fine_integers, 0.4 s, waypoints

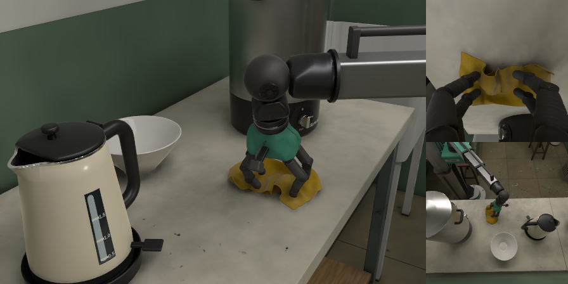R 420 -668 21, -33 -5 -94, 13 -99 1, 56, tips 18 -37 147, 18 35 147, -18 39 147, -18 -39 147. Camera 1111 -345 479, -74 -51 -44, -55 83 -3
42008,-66803,2146,30606,2055,-5225,5646,1832,-3718,14683,1842,3529,14660,-1842,3908,14678,-1842,-3908,14692

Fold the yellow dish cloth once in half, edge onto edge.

42019,-66919,2050,30612,2092,-5361,12610,1894,-7984,14075,1842,8160,14066,-1842,6138,14679,-1842,-6138,14692
